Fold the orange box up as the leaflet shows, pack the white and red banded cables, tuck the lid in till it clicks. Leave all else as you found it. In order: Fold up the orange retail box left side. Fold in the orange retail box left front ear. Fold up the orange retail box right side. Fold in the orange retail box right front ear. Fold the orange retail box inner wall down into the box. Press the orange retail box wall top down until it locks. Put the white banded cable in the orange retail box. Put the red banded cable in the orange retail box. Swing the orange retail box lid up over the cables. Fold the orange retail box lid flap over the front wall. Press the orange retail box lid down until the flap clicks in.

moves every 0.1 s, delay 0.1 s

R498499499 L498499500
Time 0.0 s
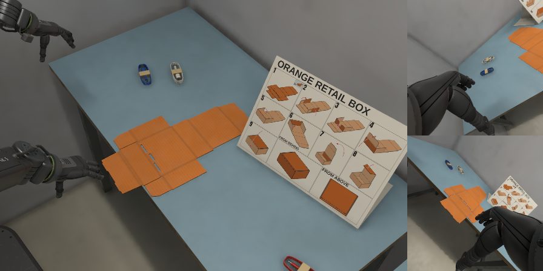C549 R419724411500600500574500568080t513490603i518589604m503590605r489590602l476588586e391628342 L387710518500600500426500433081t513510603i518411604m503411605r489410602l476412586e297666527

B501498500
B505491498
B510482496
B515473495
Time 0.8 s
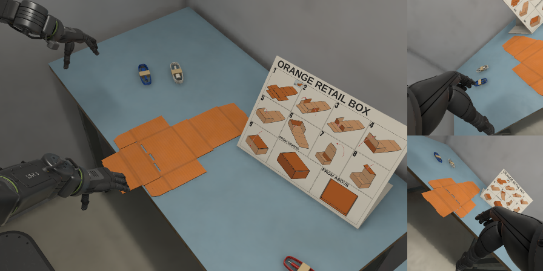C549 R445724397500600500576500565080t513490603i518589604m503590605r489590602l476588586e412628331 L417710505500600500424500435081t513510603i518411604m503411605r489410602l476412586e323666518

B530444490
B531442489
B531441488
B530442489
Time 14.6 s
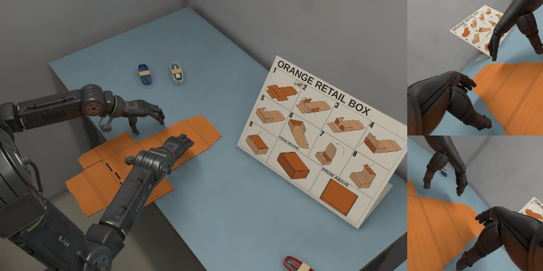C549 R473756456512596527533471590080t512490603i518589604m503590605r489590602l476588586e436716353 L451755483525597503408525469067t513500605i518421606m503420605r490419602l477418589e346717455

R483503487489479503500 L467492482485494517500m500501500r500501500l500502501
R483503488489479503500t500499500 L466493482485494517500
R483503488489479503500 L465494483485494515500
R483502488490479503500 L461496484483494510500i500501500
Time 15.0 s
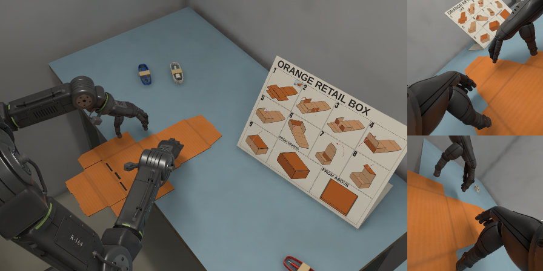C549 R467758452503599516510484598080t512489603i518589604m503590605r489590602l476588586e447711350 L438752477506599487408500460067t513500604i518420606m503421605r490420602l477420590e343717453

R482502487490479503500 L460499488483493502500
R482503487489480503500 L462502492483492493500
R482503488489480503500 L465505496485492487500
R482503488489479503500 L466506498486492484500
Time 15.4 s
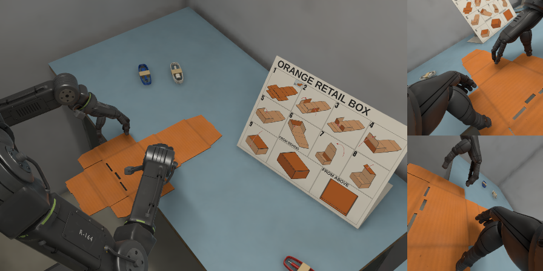C549 R461759447498600503486496599080t512489603i518589604m503590605r489590602l476588586e454707350 L425753473512594468412495452067t513500604i518421606m503421605r490420602l477420590e330716449

R485505491491483503500 L467507498487492483500
R491509495 L467507499487491483500
R496514498498496501500 L468508498487491483500
R499516499 L468508499487491483500e465481493
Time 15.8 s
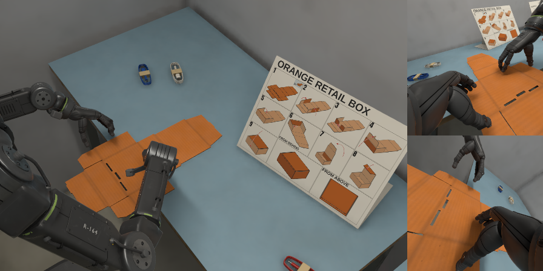C549 R457762445496600495472503596080t512489603i518589604m503590605r489590602l476588586e456706353 L415755472534583456417504444067t513500604i518421606m503421605r490420602l477420590e315710445

R499514499 L470518500488492485500e474485498
L474534504491493488500e488493499
L482543505494496493500
R500508499497500500500 L492540504497499497500
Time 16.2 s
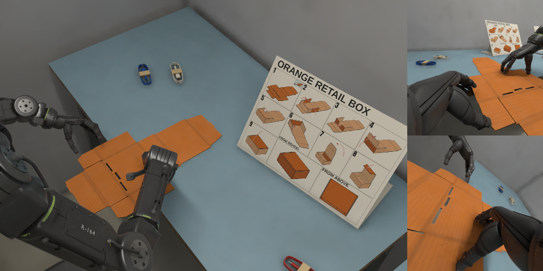C549 R457763445496600498471501596080t512489603i518589604m503590604r489590602l476588586e456706353 L406764472550571450423510437067t513500604i518421606m503421605r490420602l477420590e309707444

L500529499499504499500
Rm500501502 L506516494500508500500
L507501492500509500500
Rm500501503 L507486493
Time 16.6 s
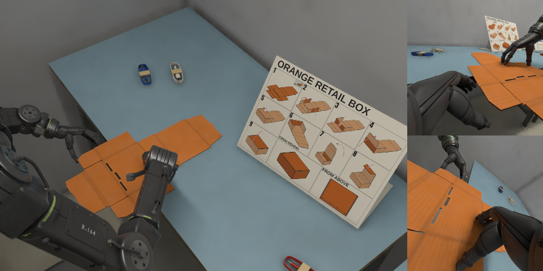C549 R457763445496600498471500596080t512489603i518589604m503589604r489590602l476588586e456706353 L407771471547570446419510442067t513500604i518421606m503421605r490420602l477420590e314709445

L507475493
Rm500502503 L509471490500501501500
L512471486501503502500i502499500
L517473483504506505500
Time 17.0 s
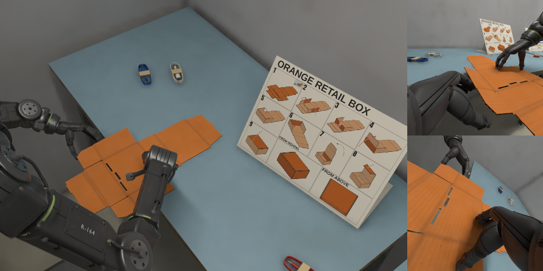C549 R457763445496600499471500596080t512489603i518589604m503588606r489590602l476588586e456706352 L409762468545571445418509444067t513500604i516421605m503421605r490420602l477420590e310707447

Rm500504501 L521478481507509508500
R500509498 L523483480511509511500i503500500
L524490479514509513500
Rm500504501 L525497479516508513500i504498499
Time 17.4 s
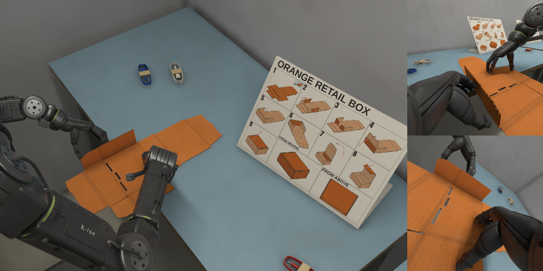C549 R457763445496600499471500596080t512489603i518589604m503589606r489590602l476588586e456706352 L415756461531581450412505454066t513500604i517423606m503421605r490420602l477420590e313709447

L521501483514507511500
Rm500504500 L513501490
L506501496i502498500
Li501498500
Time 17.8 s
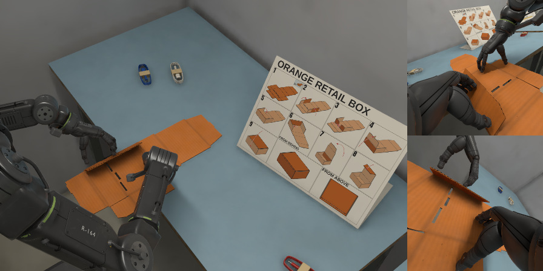C549 R457763444496600499471500596080t512489603i518589604m504590605r489590602l476588586e456706352 L420757457520589459409502459066t513500604i519422605m503421605r490420602l477420590e319712444

hold
Li500498500
Rm500503501 L498500505500498502500
L493499514500494504500
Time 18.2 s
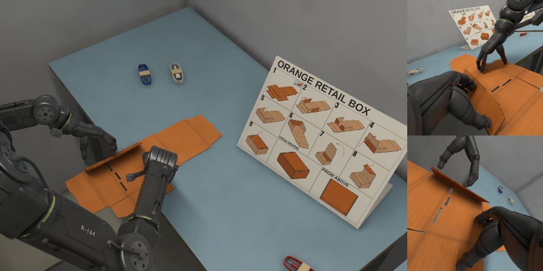C549 R457763444496600499471500596080t512489603i518589604m503590605r489590602l476588586e456706352 L420757458520589460409501458067t513500604i519420605m503421605r490420602l477420590e319712444

L490498519499489506500
L489498519499485506500i499499501
Rm500502501 L492498513498481505500
L496499504498479504500e503501472
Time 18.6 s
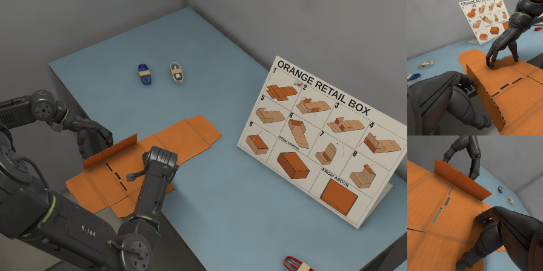C549 R457763445496600499471500596080t512489603i518589604m503590605r489590602l476588586e456706352 L417756463520590462417495445068t513500604i518419606m503421605r490420602l477420590e319712440

L500499497498478503500i500501500e504500471
L502500494499478502500e505500471
L504499494499478501500i500502500e508500469
L505499495499477501500e511500470
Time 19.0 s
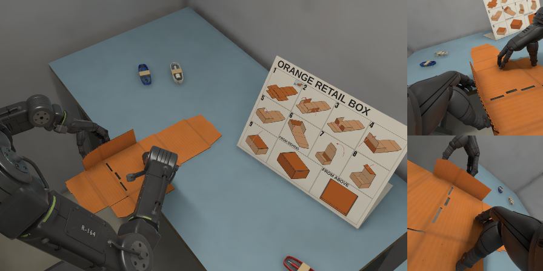C549 R457763444496600499471500596080t512489603i518589604m503590605r489590602l476588586e456706352 L417756462527590466435492425067t512500604i518420606m503421605r490420602l477420590e321712429

L507499496498477501500e514500471
L509500497498477501500e517501473
L512500499498478501500e521502475
L514500501499477501500t503499501e524502479
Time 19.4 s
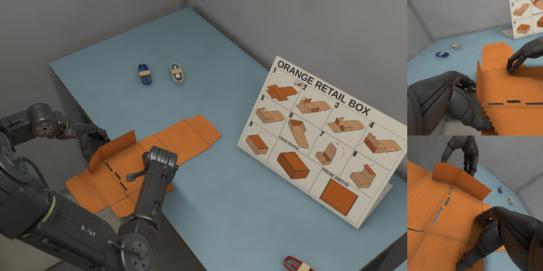C549 R457763444496600499471500596080t512489603i518589604m503590605r489590602l476588586e456706352 L420755461535590473457489410068t511502604i518421606m503421605r490420602l477420590e326713420

Rm500502502 L518499506499481500500e525505491
Rm500501502 L522500511500487500500e523508508
L523500517500497500500e516511529
L522501521501508500500t502497500e507511550
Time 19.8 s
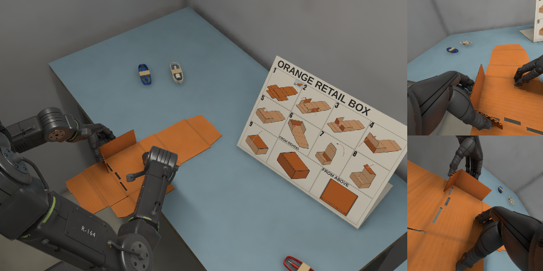C549 R457763444496600499471500596080t512489603i518589604m503591605r489590602l476588586e456706352 L427755463539590479473489404068t513502605i518421606m503421605r490420602l477420590e334715421

L518501522502516499500i500499500r500502500l500501501e498508563
L514501521502520499500t500492501i500503500m500502500r500505500l500504502e494503566
L509501516502518499500t500486501i500506500m500504500e494500552
Rm500501501
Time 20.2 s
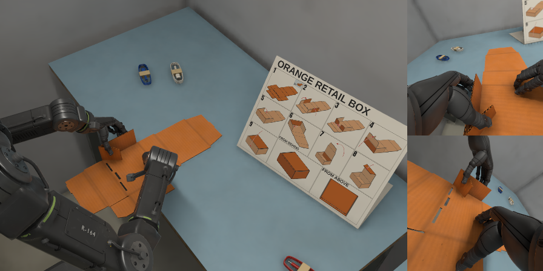C549 R457763445496600499471500596080t512489603i518589604m503590606r489590602l476588586e456706352 L432755470534590474455491411060t514496605i517424606m503422605r490424602l477423591e333717442

L502500504t499493500m500504500r500503500l500503501
Lt499498499i500502500m500503500r500505500l500504500
L501490501t499501499m500503500r500506500l500505500
L500473501m500503500r500505500l500504500
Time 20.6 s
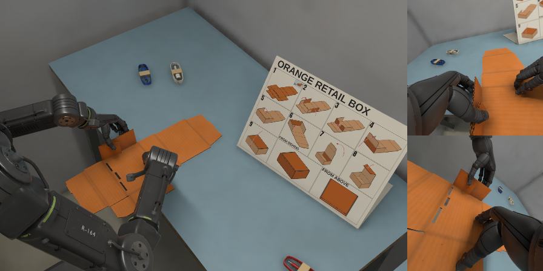C549 R457763445496600499471500596080t512489603i518589604m504590605r489590602l476588586e456707352 L432755471534590473451492413051t513490605i516427606m503427605r490429602l477428592e333717445

Rm500501500 L500467501i501502500m500503500r500505500l500504500
L500477501
Rm499501501 Lt500504500i501498500m500498500r500494500l500494500
L500498501t500510500i500492500m500492500r500487500l500489498
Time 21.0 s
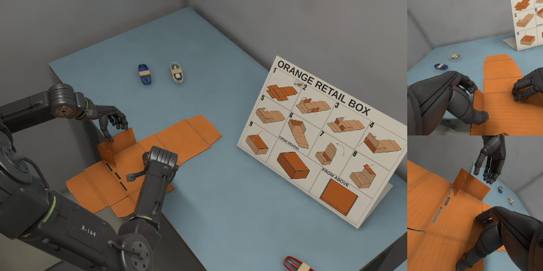C549 R457763445496600499471500596080t512489603i518589604m504590604r489590602l476588586e456707352 L433746471534590473451492413053t513493605i518427606m504428605r490430602l476427592e333717446

hold
Ll500495498
Lm500498500
hold
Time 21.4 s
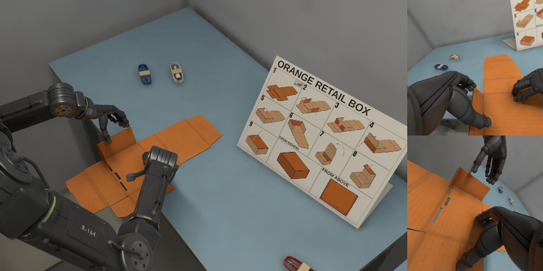C549 R457763445496600499471500596080t512489603i518589604m503590605r489590602l476588586e456707352 L432746471534590473451492413067t513500605i517421606m503421605r490421602l477421590e333717446

L500501502
hold
hold
hold
Rt500503501i500498501m500496502r500497500l500498501 L502500501502508501500t500503500i500497500m500496500r500496500l500497499
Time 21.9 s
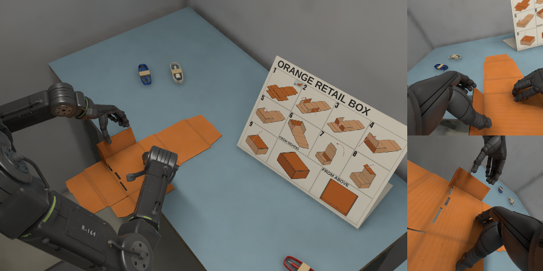C549 R457763445496600499471500596080t512489603i518589604m503590605r489590602l476588586e456707352 L432746471534590473451492413067t513501604i517421606m503421605r490421602l477420590e333717446

Rt500508501i500492501m500494501r500492500l500494503 L503500501503516501500t500508499i500492499m500491500r500493500l500494497
Rt500510501i500490501r500495500l500493504 L503500502505521501500t500509499i500491499m500490500r500490500l500493497
Rt500505500i500495500m500493501r500495500 L502500502505522500500l500494497
Rt500503500i500498500m500492501r500496500l500499500 L502500501505522500500
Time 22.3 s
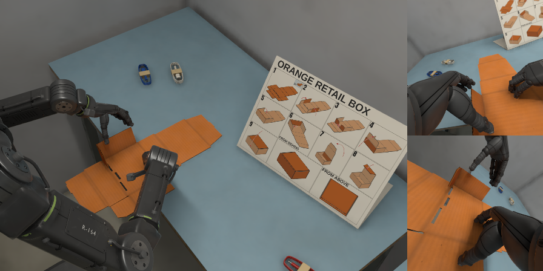C549 R457763445496600498471500596073t513498604i518580605m503588604r490583602l476581589e456707353 L433746472527592471434496425081t513510603i517412605m503411606r490411602l477414587e332715455

Rm500492502l500499500 L503500500505523500500
Rm500491502 L503499500505523501500
L503499500505523501500
L502500501505522501500
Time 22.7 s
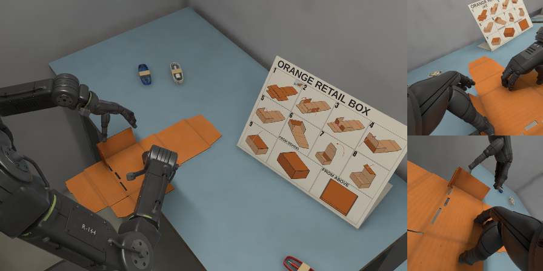C549 R457763445496600498471501596072t513499604i518580605m503588604r490580602l476580589e456707353 L434746471517594471414499449081t513510603i517413605m503410605r490410602l476412586e332711467

L502500500505522500500
L503499500505523500500
Rt500501500m500496502 L503499500505523500500
Rt500514501i500494501m500493502 L503499500505523501500
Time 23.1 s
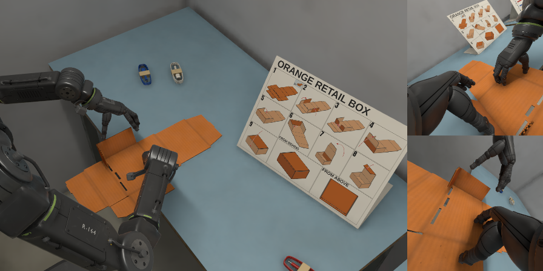C549 R457763445496600498471501596071t513499604i518580605m503588604r490580602l476580589e456707353 L435746472510596473404502471081t513510603i517413605m503410605r490410602l476412586e333707477

Rt501525499i500488501m500489502 L502500500505522501500
Rt501525499i500486501 L503499500505522500500
Rt501517499i500489500 L503500500505522500500
Rt500502500i500494500m500488501 L503500499505523500500
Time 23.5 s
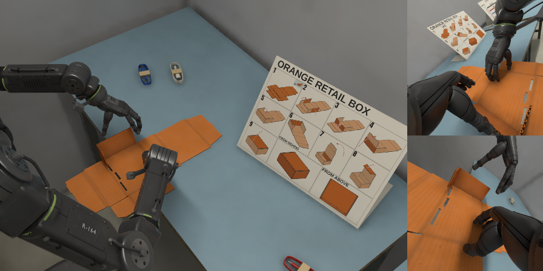C549 R457763446496600498471501596045t513522604i518575606m503586604r490580602l476580589e456706353 L435746472502598478400502498081t513510603i517413605m503410605r490410602l476412586e337703484

Rt500490501i500498500m500490501 L503500499506523501500
Rt499481500i500500499m500488501r500496500l501495502 L503500498506522501500
Rt499474499i500505499m500491501r500499500l501498501 L503501498506522501500
Rt499473498i500506499m500490501r500501500 L503502498505522501500
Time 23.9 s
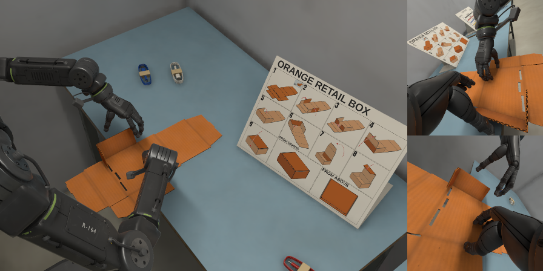C549 R457763446496600498471501596058t513509605i518575605m503585604r490578602l477577591e456707353 L436747472496599485403500526081t513510603i517413605m503410605r490410602l476412586e342700489

Rt500479497i500504500m500488502r500502500 L503503498505522500500
Rt500497499m500486502l500501500 L504507498505522500500
Rt500505501m500485502 L504515496505520501500
Rt500508502m500483503l500502499 L507531491503514501500
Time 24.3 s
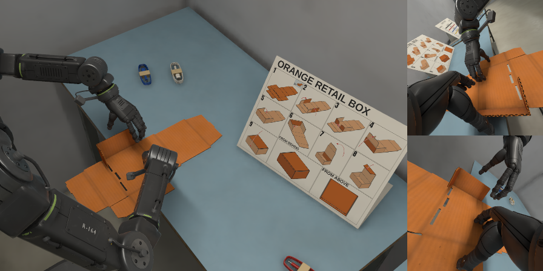C549 R457763446496600498471501596073t512496604i518579605m503586604r490579602l477579590e456707353 L437751471492600494415497553081t513510603i517413605m503410605r490410602l476412586e348698491

Rm500482502 L510544487
Rm500481502 L508539488
Rm500481501 L505526493
Rm500480501 L501515497
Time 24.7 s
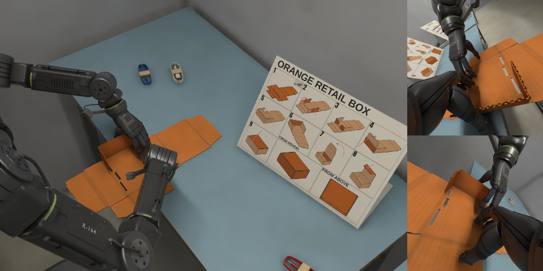C549 R457763446496600498471500596069t513499605i518579605m503584605r490579602l478578591e456707353 L440763468492600494417497556081t513511603i517413605m504411605r490410602l476412586e353702487

R501506495m500479501 L500511499
R501496495m500478501 L499510499
R501485494497501501500m501479500
R501483491499506504500m501488500
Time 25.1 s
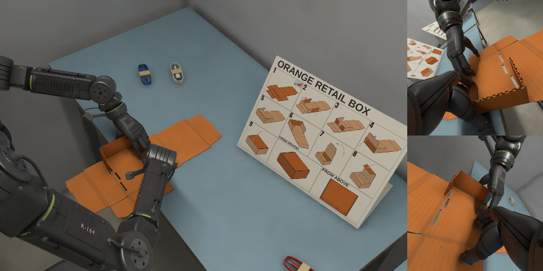C549 R457762444496600497471502596060t513499605i518579605m503565606r490579602l478578591e456706352 L440763468495600494417499556081t513511603i517413605m504411604r490410602l476412586e353703486

R500487488503513507500m500509500 Lm498499502
R498495484504517510500m500515500 L499508499
R497498482506518511500m500514500 Lt500499500m497498502
R497499482506519511500 Lm497497502
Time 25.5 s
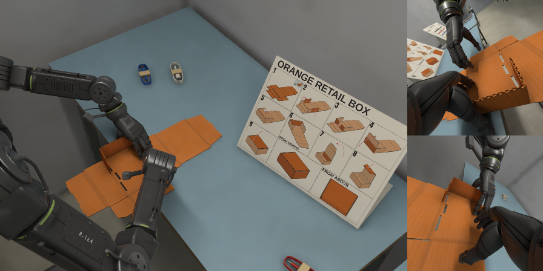C549 R456758440486599503488496599065t513500605i518579605m504576606r490580602l478578590e454707344 L440763468495600493417500556081t513511603i517413605m505412604r490410602l476412586e353703486

R498500482506519511500m500503500l499502499
R498500482506519511500 Lm497496502
R497500482506518511500 Lm497496502
R497500482506518511500 L499509499502500504500
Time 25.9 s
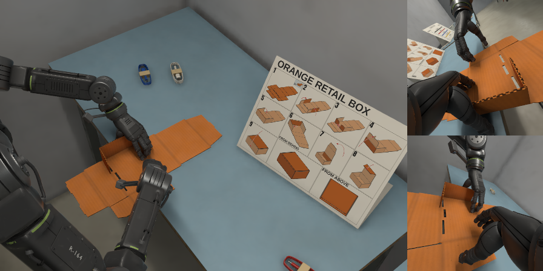C549 R454757434475596515513488598066t513500605i518579605m504579606r490580602l477577591e448708333 L440763468495600493417500556081t513510603i517413605m504412605r490410602l476412586e353703486

R496500482506519511500 L499509499m496495502
R497500482506519511500
R497500482506519510500 Lm496494502
R497500482506518511500
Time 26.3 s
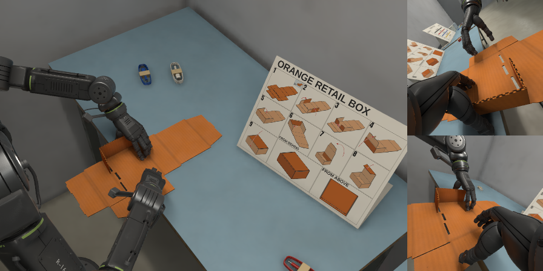C549 R452757427467589530539484590066t513500605i518579605m504579606r490580602l477577591e440708324 L440763468496600494417500556081t513510603i517412605m503412606r490410602l476412586e353703486

R497500482506519511500 Lm497493500
R497501482506519511500
R496501483506519511500 Lt500499500m497492500
R496501483506518511500 Lm497492500
